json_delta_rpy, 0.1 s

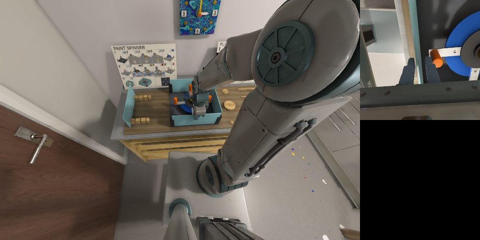R 350 84 110, -1 0 -100, 99 12 -1, 19. Base. Camera -9 154 661, 51 3 -86, 5 -100 0

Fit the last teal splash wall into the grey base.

{"arm": {"position": {"x": -0.6, "y": -0.9, "z": 5.6}}}
